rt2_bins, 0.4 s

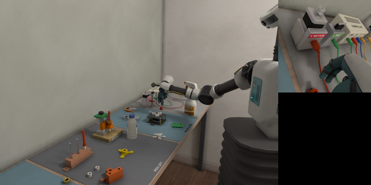R 473 -692 57, 0 0 -100, 27 -96 0, 39, tips 15 20 125, 24 74 125, 6 74 125, -10 40 66, -22 39 59. Base. Camera 447 878 567, 12 -96 -26, -99 -12 -1

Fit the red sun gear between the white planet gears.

0 127 128 112 130 130 126 182 128 133 128 128 124 128 128 124 128 128 128 128 128 128 128 128 128 128
